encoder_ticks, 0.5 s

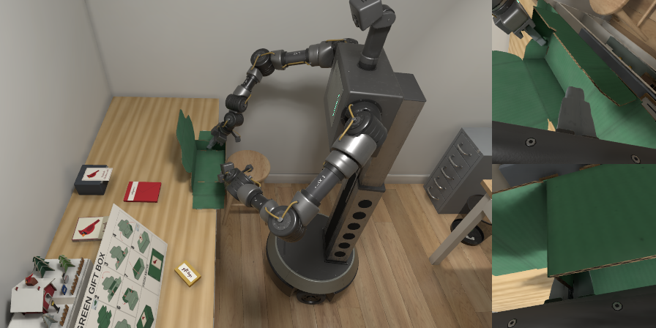R joints 72 18 -114 77 -31 -36 131, 645 -136 836, 57 8 -82, -14 99 0, 2. L joints 41 41 -65 99 -33 -12 143, 540 112 908, 37 -70 -61, -28 54 -79, 0. Torso joints 846. Base. Camera 399 1097 1976, 3 -70 -71, -99 -10 5
2865,2257,746,2929,1696,1634,3539,2,2520,2513,1303,3175,1675,1913,3680,0,846,0,0,2048

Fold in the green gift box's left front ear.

2865,2256,746,2926,1697,1636,3538,0,2505,2490,1277,3038,1665,2054,3547,0,846,0,0,2048
